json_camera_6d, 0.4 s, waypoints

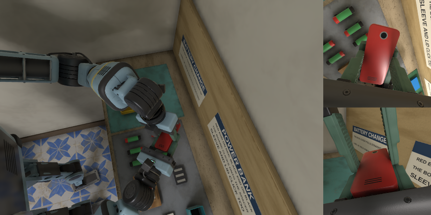R 27 93 654, 45 -79 41, 85 25 -47, 46. L 16 86 630, 29 54 79, 85 24 -47, 46. Base. Camera 797, 7 -42 -90
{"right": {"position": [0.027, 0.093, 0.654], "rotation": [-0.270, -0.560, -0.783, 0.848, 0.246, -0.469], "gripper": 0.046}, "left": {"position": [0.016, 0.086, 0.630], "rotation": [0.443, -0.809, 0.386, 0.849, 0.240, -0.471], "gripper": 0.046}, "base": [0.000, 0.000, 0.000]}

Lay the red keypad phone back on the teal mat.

{"right": {"position": [0.028, 0.095, 0.654], "rotation": [-0.272, -0.557, -0.785, 0.849, 0.245, -0.469], "gripper": 0.070}, "left": {"position": [0.015, 0.086, 0.629], "rotation": [0.447, -0.803, 0.394, 0.847, 0.238, -0.474], "gripper": 0.036}, "base": [0.000, 0.001, 0.000]}
